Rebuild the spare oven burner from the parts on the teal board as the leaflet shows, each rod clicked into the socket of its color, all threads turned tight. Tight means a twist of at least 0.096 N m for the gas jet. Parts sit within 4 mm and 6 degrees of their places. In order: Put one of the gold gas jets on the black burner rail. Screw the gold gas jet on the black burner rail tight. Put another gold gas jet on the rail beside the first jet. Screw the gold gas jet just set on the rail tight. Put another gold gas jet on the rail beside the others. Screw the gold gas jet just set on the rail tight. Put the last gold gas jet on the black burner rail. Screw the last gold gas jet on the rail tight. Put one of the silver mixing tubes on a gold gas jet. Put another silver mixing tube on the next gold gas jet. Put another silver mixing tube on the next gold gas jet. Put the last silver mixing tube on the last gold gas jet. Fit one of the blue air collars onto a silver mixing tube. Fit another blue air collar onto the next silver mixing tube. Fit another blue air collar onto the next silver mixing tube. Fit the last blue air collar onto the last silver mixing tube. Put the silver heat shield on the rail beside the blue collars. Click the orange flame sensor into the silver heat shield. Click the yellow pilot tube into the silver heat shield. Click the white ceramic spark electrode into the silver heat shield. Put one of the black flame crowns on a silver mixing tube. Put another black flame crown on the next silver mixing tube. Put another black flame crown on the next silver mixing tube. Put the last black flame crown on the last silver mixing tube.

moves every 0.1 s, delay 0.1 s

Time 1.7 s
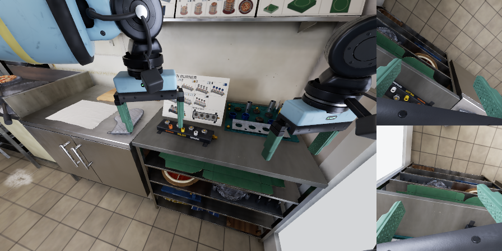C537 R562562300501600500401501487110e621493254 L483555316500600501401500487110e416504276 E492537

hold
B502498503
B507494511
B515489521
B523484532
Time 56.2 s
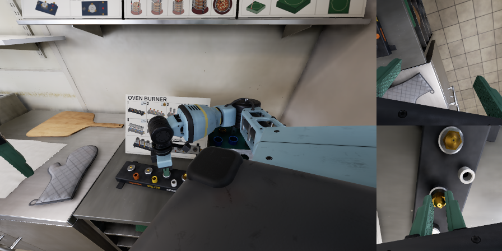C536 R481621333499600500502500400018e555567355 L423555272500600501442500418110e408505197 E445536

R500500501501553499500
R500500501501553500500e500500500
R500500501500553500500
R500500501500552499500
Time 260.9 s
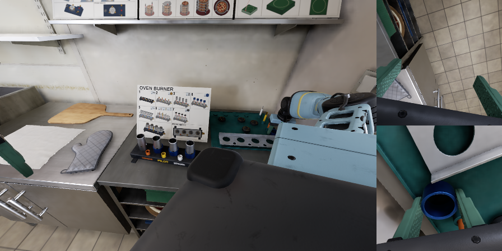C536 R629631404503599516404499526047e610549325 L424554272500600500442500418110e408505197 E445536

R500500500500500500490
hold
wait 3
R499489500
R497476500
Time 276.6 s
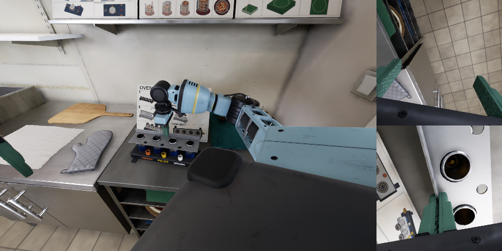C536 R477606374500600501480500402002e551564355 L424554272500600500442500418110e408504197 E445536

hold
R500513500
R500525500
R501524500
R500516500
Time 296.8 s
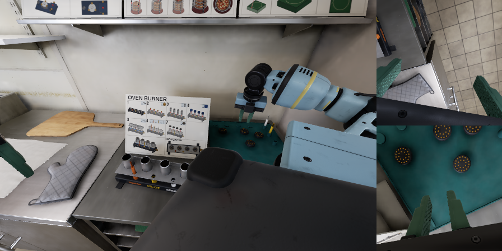C536 R574590381507598520593501463024e619548312 L424555272500600500442500418110e408505197 E445536

R559504522499502500500e506500488
R559507524499502500500e502501496
R557509526499503500500e499502502
R555514527e496503509
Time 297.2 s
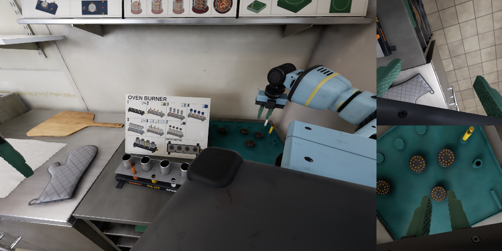C536 R600593392506598517591501460024e620548309 L424555272500600501442500418110e408505197 E445536

R550519527500502500500e493504514
R543524525500502500500e491505517
R534529522e490507518
R522529515500500499500
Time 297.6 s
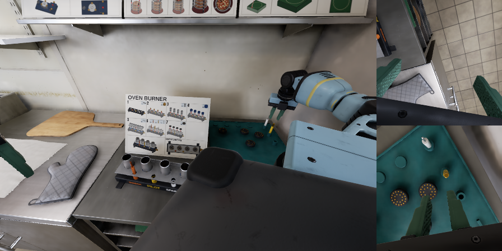C536 R620604402506599516591502458024e617551316 L423555272500600501442500418110e408505197 E445536

R512528509
R504523505
R500516502
R499508501
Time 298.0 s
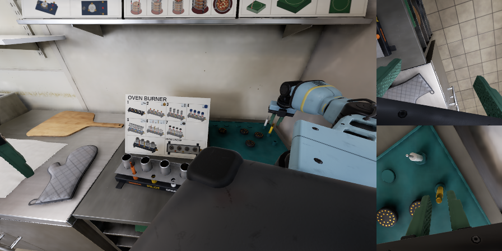C536 R623614404506599516591501458024e615553319 L423555272500600500442500418110e408505197 E445536

hold
hold
hold
R500509500
R500517499
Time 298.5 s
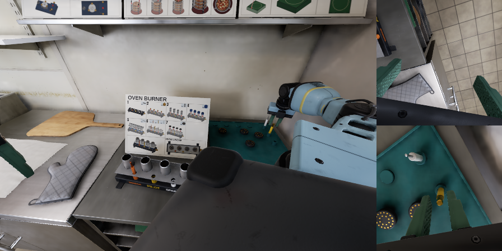C536 R623615405506599516591501458024e614553319 L423555272500600500442500418110e408505197 E445536

R499517500
R500512500
R500507500
R500504500
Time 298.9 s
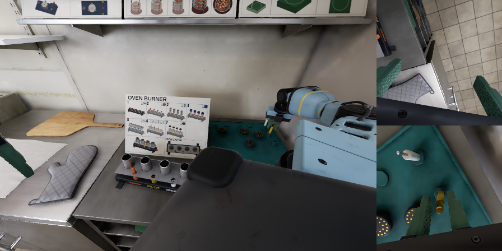C536 R623622405506599516591501458024e614555320 L423555272500600500442500418110e408505197 E445536

R500502500
hold
hold
R500500500500500500476
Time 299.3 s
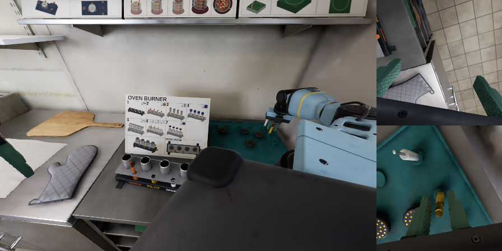C536 R622622405506599516591501458024e614555320 L423555272500600500442500418110e408505197 E445536

hold
hold
hold
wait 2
R500489500
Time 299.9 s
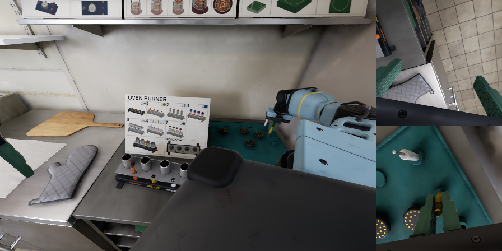C536 R622622405506599516591501458010e614555320 L423555272500600500442500418110e408505197 E445536

R499476499
R493467496
R485462492e506493491
R471463486500499500500
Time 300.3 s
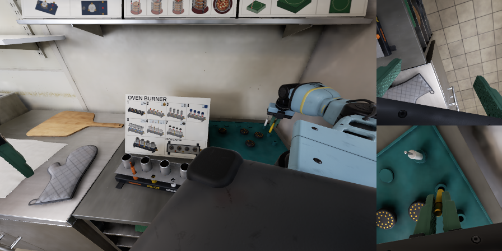C536 R620611403506598516591501458010e616551317 L423555272500600500442500418110e407505197 E445536

R459468479
R450476475500498500500
R446483473499497501500e506497489
R444488472e503500495
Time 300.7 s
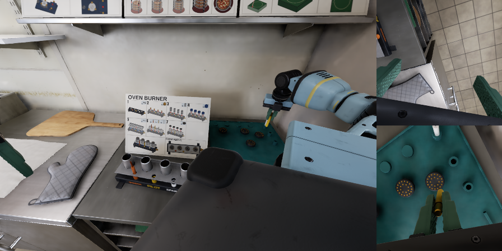C536 R603598394507598517592500460010e620548310 L424554272500600500442500418110e408505197 E445536

R444492472499498501500e501500498
R443495472499497500500e498499504
R442496471499497500500e496500508
R441496471499497501500e493500513
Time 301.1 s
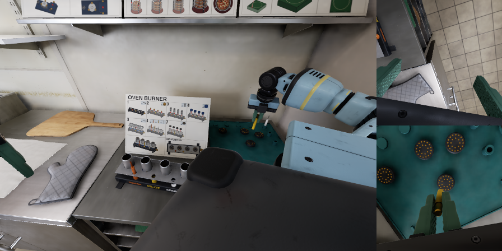C536 R578594382507598517593500463010e619548311 L424555272500600500442500418110e408505197 E445536

R442497471499497501500e490500518
R442497472499497501500e487500523
R442496472500497501500e483500527
R442497471500497500500e477500532
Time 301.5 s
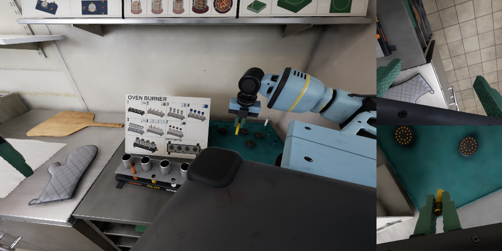C536 R553592369505598517595501467010e614548321 L423555272500600500442500418110e408505197 E445536

R443497471499497500500e471502536
R443496472499497501500
R444496472499497501500
R444497471499497500500
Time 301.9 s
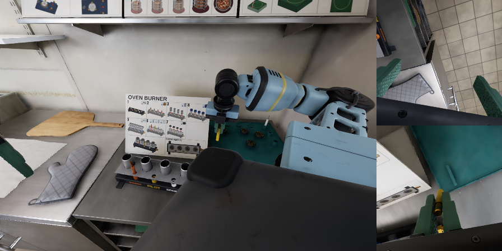C536 R529590357504598518596501472010e599548337 L424554272500600500442500418110e408505197 E445536

R443496471500498500500
R443496472500498500500
R444496472500497500500e435500528
R444496472
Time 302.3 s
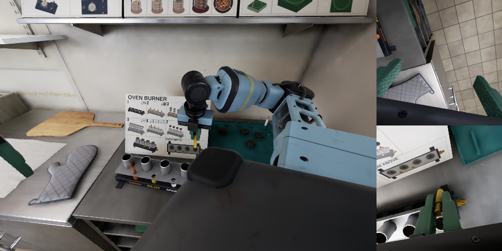C536 R504588345504598518597501475010e572549352 L424555272500600500442500418110e408504197 E445536

R444496472500498501500
R446501472499497501500
R450506475e441494502
R461517480500499500500e456495499
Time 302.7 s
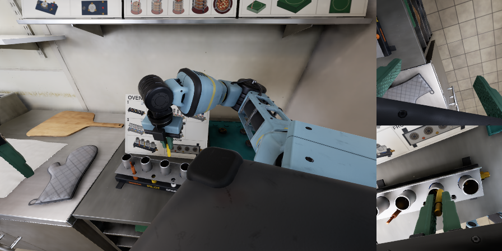C536 R480588333503598517598501479010e543549357 L423555272500600500442500418110e408505197 E445536

R473527486e471505498
R485531493500499501500
R494531497
R499524499
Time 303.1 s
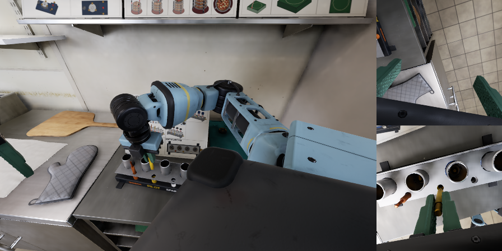C536 R469599328503598518598501480010e534553356 L424555272500600500442500418110e408505197 E445536

R500516500
R500508500
R500503500
hold
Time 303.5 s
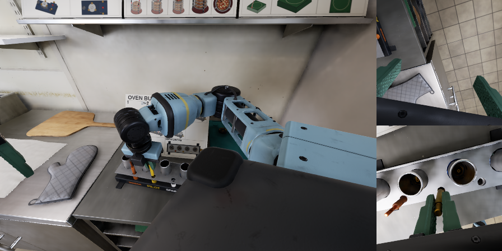C536 R469605327503598518598501480010e534555356 L424555272500600500442500418110e408505197 E445536

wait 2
R501501500
R501502500
R501504500
R501505500
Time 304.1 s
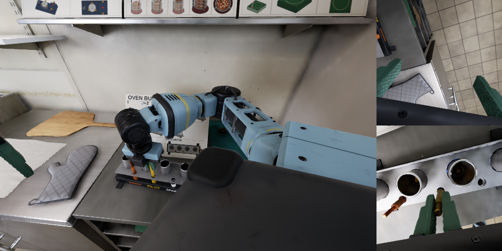C536 R469606327502598518598501480010e535555356 L424555272500600500442500418110e408505197 E445536

R500506500
R500505500
R500505500
R500506500
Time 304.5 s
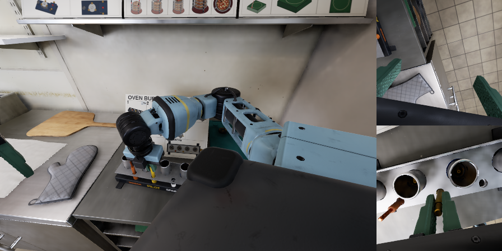C536 R469609327502598518598501480010e535556356 L424555272500600500442500418110e408505197 E445536

R500506500
R500506500
R500506500
R500506500
